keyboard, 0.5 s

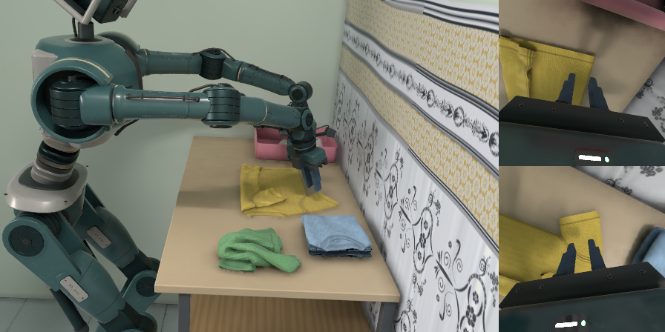R 215 586 1374, 30 94 13, 60 -8 -80, 24. L 181 584 1592, 0 100 0, 100 0 5, 26. Base. Camera 646, 2 37 93, 100 -6 0

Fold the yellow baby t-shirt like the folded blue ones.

R> d40 f1 w10 i7 e10 l5 z8
